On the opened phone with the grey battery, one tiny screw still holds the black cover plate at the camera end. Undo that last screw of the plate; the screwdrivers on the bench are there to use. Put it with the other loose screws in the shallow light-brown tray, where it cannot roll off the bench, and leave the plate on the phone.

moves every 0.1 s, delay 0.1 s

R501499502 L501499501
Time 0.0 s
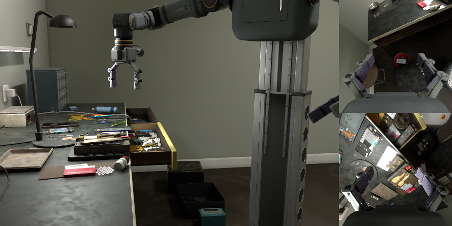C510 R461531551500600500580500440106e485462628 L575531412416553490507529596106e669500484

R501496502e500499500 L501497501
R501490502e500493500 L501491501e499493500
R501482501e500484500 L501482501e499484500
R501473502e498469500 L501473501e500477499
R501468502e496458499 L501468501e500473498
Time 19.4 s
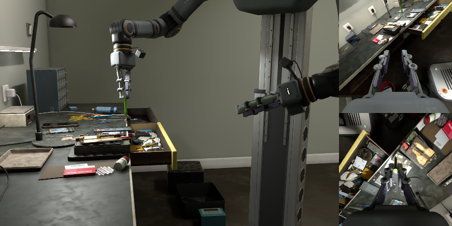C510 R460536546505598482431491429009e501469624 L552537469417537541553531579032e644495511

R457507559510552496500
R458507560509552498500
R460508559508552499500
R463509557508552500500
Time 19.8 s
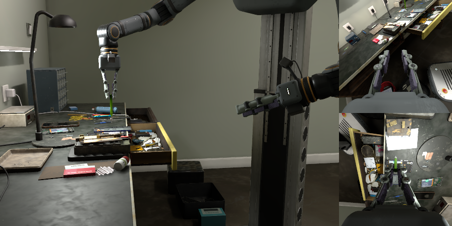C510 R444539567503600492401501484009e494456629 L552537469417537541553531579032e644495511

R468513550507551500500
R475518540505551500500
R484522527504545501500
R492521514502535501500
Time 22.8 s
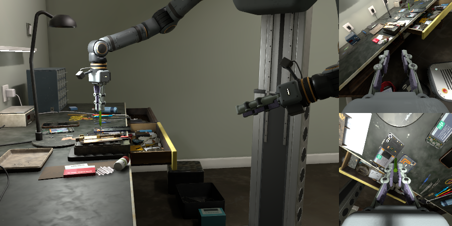C510 R431553585500600500426499568009e496465623 L552537469417537541553531579032e644495511

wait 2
R502498500
R503498499
R502499499
R502500500
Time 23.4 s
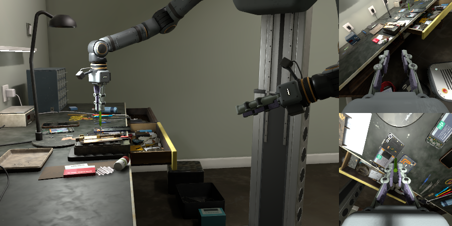C510 R431553585500600500426499568009e497465623 L552537469417537541553531579032e644495511

R501501500
R501501500
R501501500
R501501500500496500500
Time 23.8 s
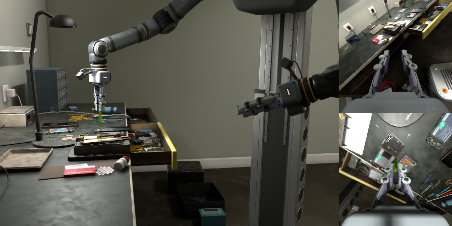C510 R431553585500600501426499568009e497466623 L552537469417537541553531579032e644495511

R501501501499478500500 L501499500
R501501501500457500500
R501501501500442500500
R501501501500436500500
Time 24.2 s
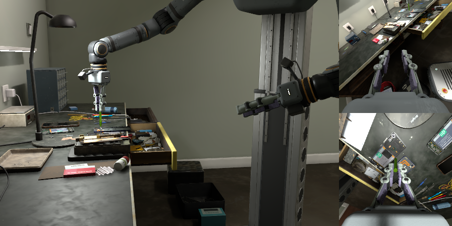C510 R431553585500600500409500542009e497466623 L553537469417537541553531579032e644495511

R500501501500435500500
R500501501500435500500
R500501501500436500500
R500501500500436500500
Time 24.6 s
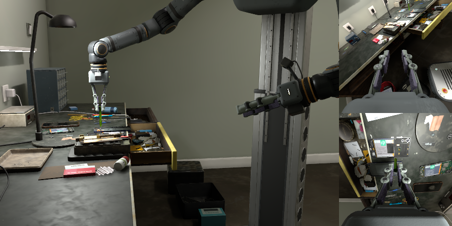C510 R431553585500600500403500475009e497466622 L553537469417537541553531579032e644495511

R500501500500435500500
R500501500500435501500
R500501500500435501500
R500501500500436501500
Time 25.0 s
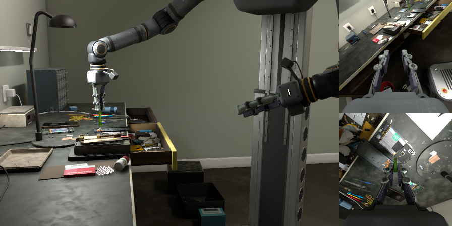C510 R431553585500600500449500414009e496466622 L553537469417537541553531579032e644495511

R500501500500435500500
R500501500500435500500
R501501499500435500500
R501501499500436500500
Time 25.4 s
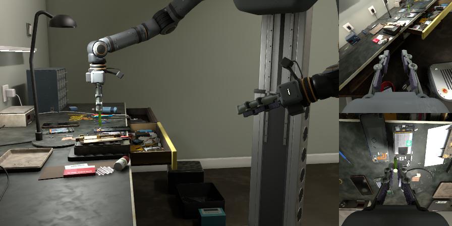C510 R431553585500600500533500406009e496466622 L553537469417537541553531579032e644495511

R502501499500436500500
R502501500500435500500
R502501500500435500500
R502501500500435500500
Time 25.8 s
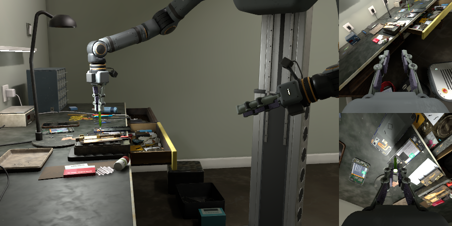C510 R431553584500600500585500448009e496466621 L553537469417537541553531579032e644495511

R502501500500436500500
R502501500500435501500
R502501501500435501500
R502501501500435501500
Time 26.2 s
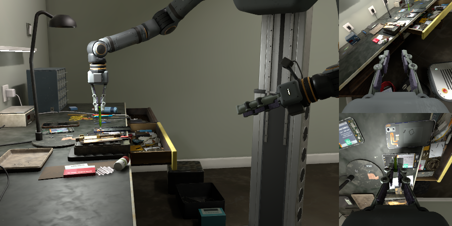C510 R431553584500600500597500523009e497466621 L553537469417537541553531579032e644495511

R501501501500436500500
R501501501500435500500
R501501501500435500500
R501501501500435501500
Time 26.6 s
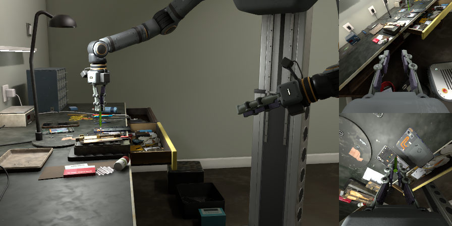C510 R431553584500600500553500585009e497466622 L553537469417537541553531579032e644495511

R501501501500436501500
R501501501500439501500
R501500501499457500500
R501499501499477500500
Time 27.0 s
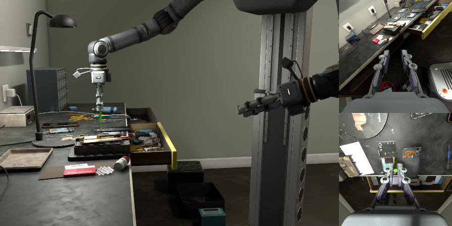C510 R431553584500600501479499598009e497466622 L553537469417537541553531579032e644495511

R501498500
R501496500
R501494500
R502492500
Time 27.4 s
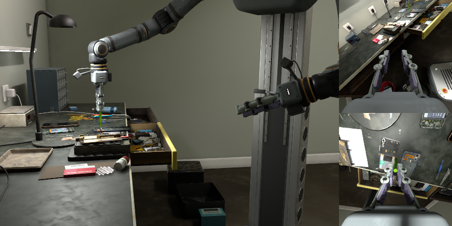C510 R431553584500600500459500591009e497465623 L552537469417537541553531579032e644495511

hold
hold
hold
hold
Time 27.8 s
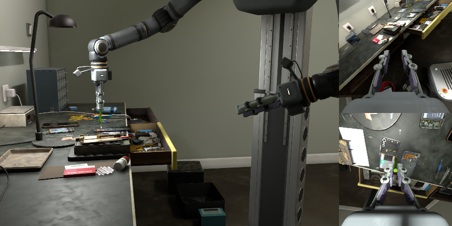C510 R432552584500600500459500591009e496464624 L553537469417537541553531579032e644495511

R501499500500523500500
R501498500500547500500
R501498501500565500500
R501498501500568500500
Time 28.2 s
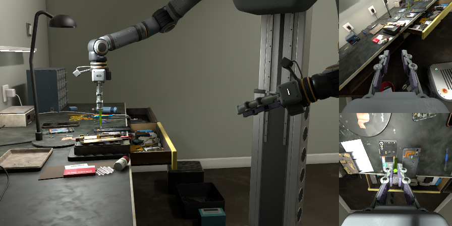C510 R431552584500600500492500600009e496464624 L552537469417537541553531579032e644495511

R502499501500568500500
R502499500500568500500
R502499500500568500500
R501498500500568501500
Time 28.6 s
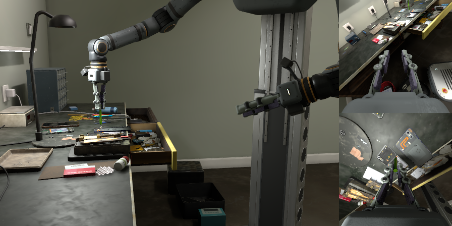C510 R431552585500600500568500573009e496464624 L552537469417537541553531579032e644495511

R501498500500568501500
R501498500500568500500
R501499500500569500500
R501499500500569500500
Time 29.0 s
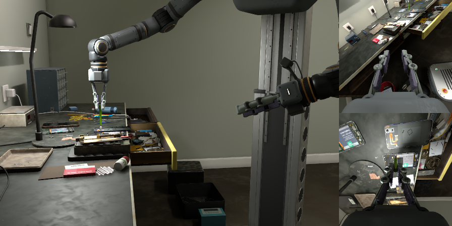C510 R431551584500600500600500499009e496464624 L553537469417537541553531579032e644495511

R502499501500568500500
R502498501499568500500
R502498501499568500500
R501498500500569501500
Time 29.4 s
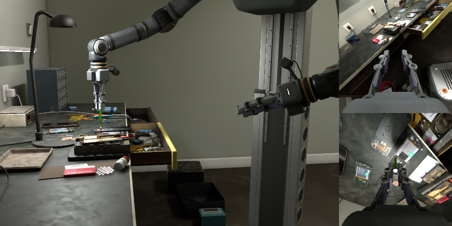C510 R431552585500600500558500419009e496464624 L552537469417537541553531579032e644495511

R501499500500569500500
R501499500500569500500
R502499500499568500500
R502498500500568501500
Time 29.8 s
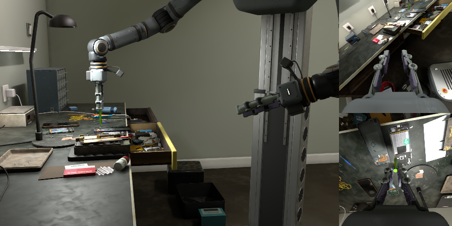C510 R431552584500600500488500401009e496464624 L552537469417537541553531579032e644495511

R502498500500568501500
R501498501500568500500
R501498501499568500500
R501499500499569500500
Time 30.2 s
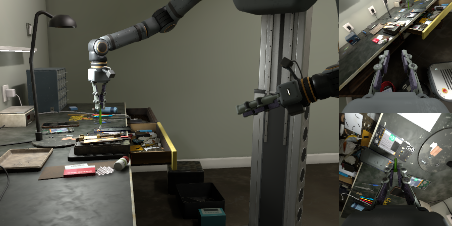C510 R431552585500600500419500442009e496464624 L553537469417537541553531579032e644495511

R501499500500569501500
R502499500500569500500
R502498500500568500500
R502498500499564500500
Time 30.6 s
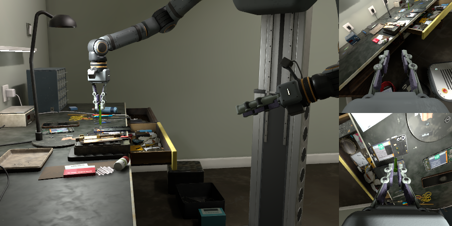C510 R431552584500600500402500522009e496464624 L552537469417537541553531579032e644495511

R501499502500545501500
R501500503500523501500
R501501503
R501501502500501500500
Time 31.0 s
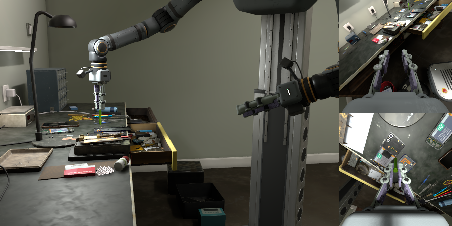C510 R431552585499600500425499566009e496464624 L552537469417537541553531579032e644495511

R501502501
hold
hold
hold
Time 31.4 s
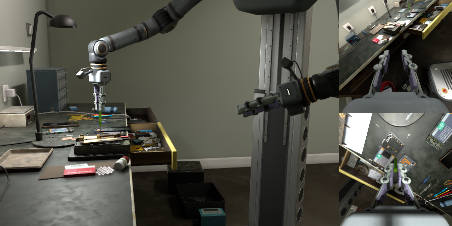C510 R431553585500600500425500566009e496465623 L552537469417537541553531579032e644495511

R502499500
hold
R502500499
hold
R502500500
R502500500
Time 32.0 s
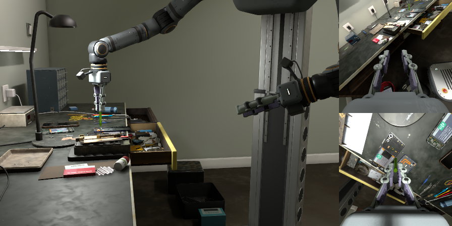C510 R431553585500600500425500566009e497465623 L552537469417537541553531579032e644495511

R502501500
R501502500500496500500
R501502501500477500500
R501502501500455500500
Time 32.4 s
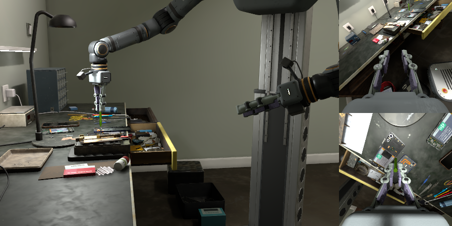C510 R431553585499600500423499564009e497465623 L553537469417537541553531579032e644495511

R500502501500438500500
R500502501500432500500
R500502501500431500500
R500502501500431500500
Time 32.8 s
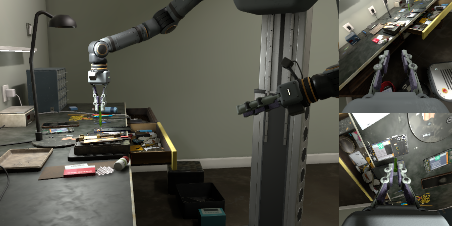C510 R431553585499600500400499498009e497465623 L553537469417537541553531579032e644495511

R500502500501431500500
R500502500501431500500
R500502500501431500500
R500502500500431500500
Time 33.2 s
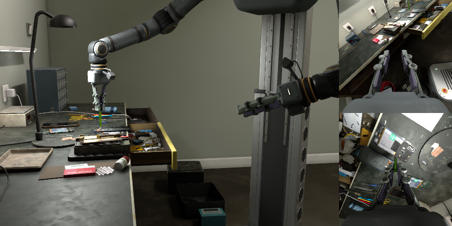C510 R431553585500600500442500418009e497466622 L553537469417537541553531579032e644495511

R500502500500431500500
R500502500500431500500
R500502500500431500500
R501502500500431500500
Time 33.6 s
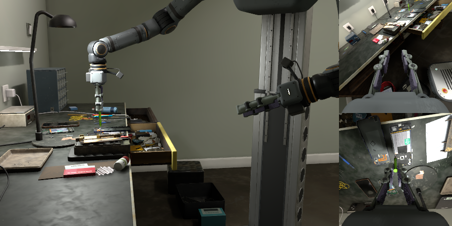C510 R431553585500600500512500401009e497466622 L553537469417537541553531579032e644495511

R501502500500431500500
R501502500500431500500
R501502500500431500500
R502502500500431500500
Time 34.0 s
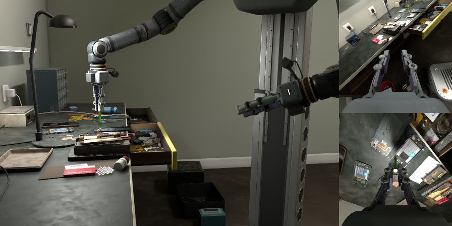C510 R431553584500600500587500451009e496466622 L553537469417537541553531579032e644495511

R502502500500431501500
R502502500500431501500
R502502500500431501500
R502502501501431500500
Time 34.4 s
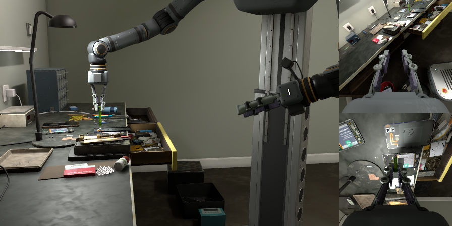C510 R431553584500600500598500521009e497466622 L553537469417537541553531579032e644495511

R502502501501431500500
R501502501500431500500
R501502501500431500500
R501502501500431501500
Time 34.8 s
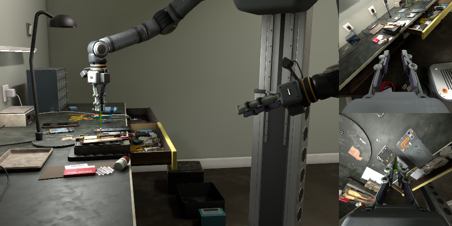C510 R431553584500600501550499587009e497466622 L553537469417537541553531579032e644495511

R501502501500431501500
R502502501499434500500
R501501501499454500500
R501500501499476500500
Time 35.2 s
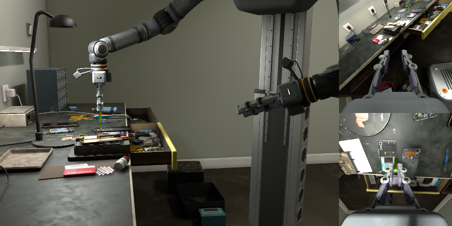C510 R431553585500600501471499596009e497466622 L553537469417537541553531579032e644495511

R501498500
R501497500
R501494500
R501493500
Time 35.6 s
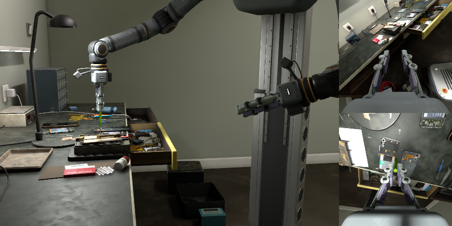C510 R431553585500600500460500592009e497465623 L552537469417537541553531579032e644495511

R502494501
hold
hold
R501498500
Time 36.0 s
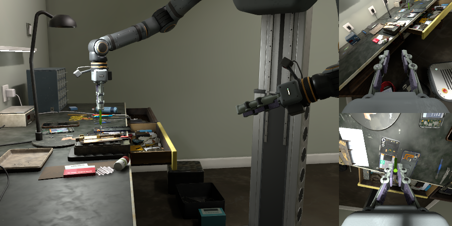C510 R431552585500600500460500592009e496464624 L553537469417537541553531579032e644495511

hold
R501498500500504500500
R501498500500523500500
R501499500500546500500
R502499500500562500500
R502499500500567500500
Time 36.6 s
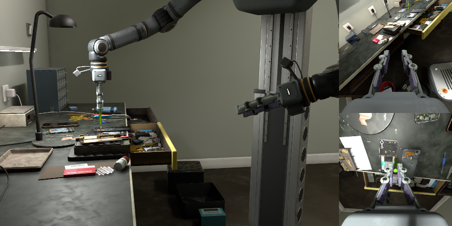C510 R431552585500600500483500598009e496464624 L553537469417537541553531579032e644495511

R502498500500568500500
R501498500500568500500
R501498500500568500500
R501499501500568500500
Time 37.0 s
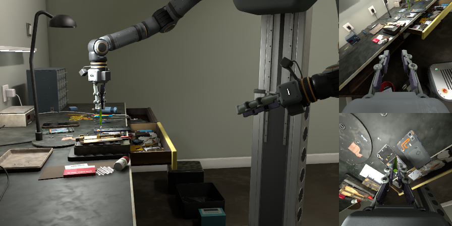C510 R431552585500600500561500580009e496464624 L552537469417537541553531579032e644495511

R502499501500568501500
R502499501500568501500
R502498500500568500500
R501498500500569500500
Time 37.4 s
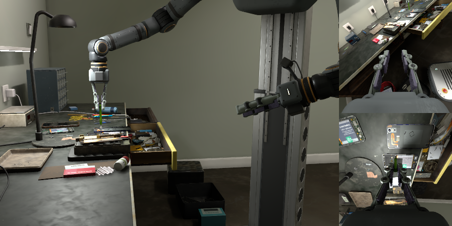C510 R431552585499600500600501509009e496464624 L552537469417537541553531579032e644495511

R501498500499569500500
R501499500500569500500
R501499500499568500500
R501499500500568500500
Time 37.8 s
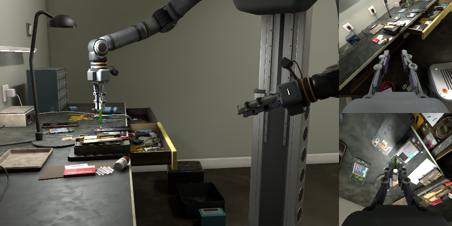C510 R431552585500600500573500432009e496464624 L552537469417537541553531579032e644495511

R502498501500568500500
R502498501500568500500
R502498501500568501500
R501499500500569501500
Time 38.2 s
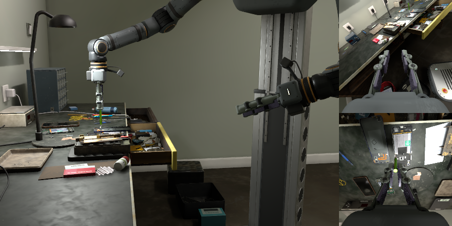C510 R431552585500600500499500400009e496464624 L552537469417537541553531579032e644495511

R501499500500569501500
R501499500499569500500
R502498500499568500500
R502498500499568500500
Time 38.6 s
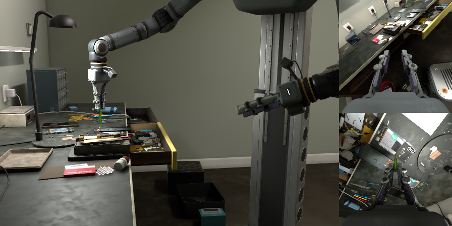C510 R431552585500600501425500434009e496464624 L553537469417537541553531579032e644495511

R502498500500568500500
R501498500500568500500
R501499500500568501500
R501499501500565501500
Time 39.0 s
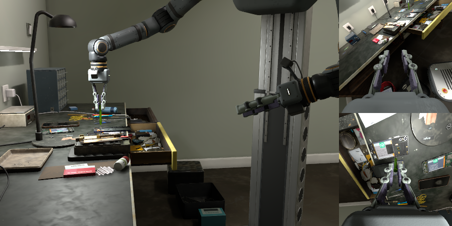C510 R431552585500600500401500511009e496464624 L553537469417537541553531579032e644495511

R502501501500546501500
R501501502
R501502502500506500500
R501501501
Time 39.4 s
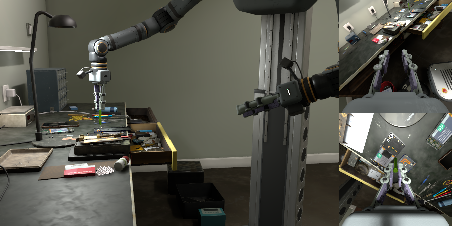C510 R431552585499600500425499566009e496464624 L553537469417537541553531579032e644495511

hold
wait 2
R502499500
R502500500
R502501500
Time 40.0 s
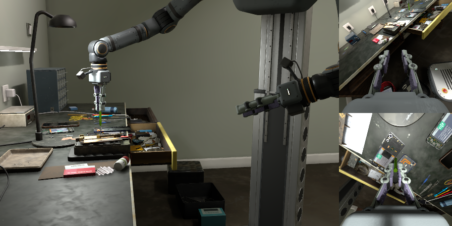C510 R431553585500600500425499566009e497465623 L553537469417537541553531579032e644495511

R502501500
R502501500
R502502500500497500500
R501502501500477500500
